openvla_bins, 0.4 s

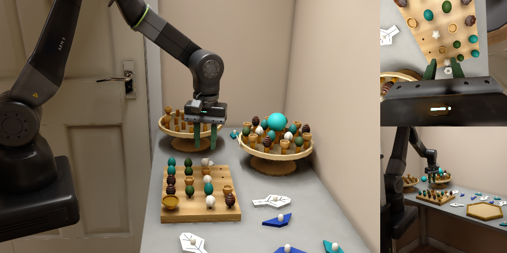R 43 50 990, 0 92 39, -97 -9 21, 33. Base. Camera 559, -1 -92 -39

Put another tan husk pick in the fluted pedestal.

162 173 80 128 128 128 77 128 128 128
